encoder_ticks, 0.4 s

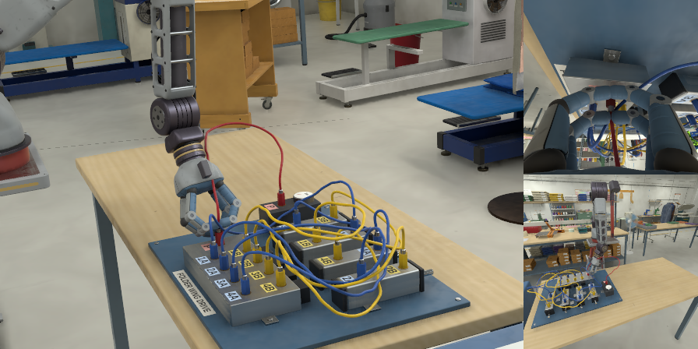R joints 9 52 133 -116 35 97, 563 -191 60, 10 -54 -84, 98 18 -1, 0, tips 18 -4 131, 18 4 132, -18 8 126, -18 -8 126. Torso joints 567. Base. Camera 151 -1615 661, 32 89 -31, 93 -36 -7
2148,2639,3559,733,2445,3156,0,18,-4,131,18,4,132,-18,8,126,-18,-8,126,567,0,0,2048

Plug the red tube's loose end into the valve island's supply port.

2150,2623,3567,748,2432,3135,0,18,20,108,18,-32,94,-18,-27,98,-18,26,98,567,0,0,2048
